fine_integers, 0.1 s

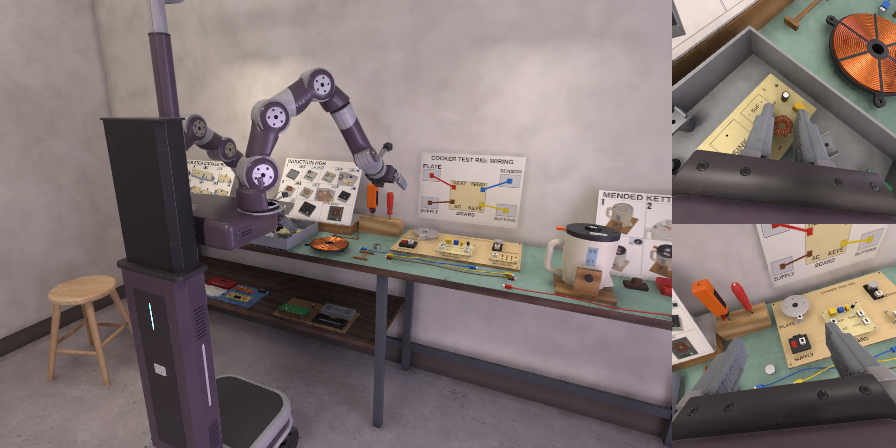R 528 -431 291, 84 -11 -53, -14 -99 0, 94. L 568 28 41, 36 -61 -71, -86 -51 0, 27. Base. Camera -831 -886 575, 85 43 -29, 45 -89 -1
52808,-43080,29095,26824,-1850,14954,9400,56767,2831,4140,22587,-12850,9267,2661,0,0,0

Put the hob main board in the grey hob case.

52815,-43104,29080,26817,-1842,14951,9400,56857,2780,4042,22581,-12849,9259,0,0,2,0
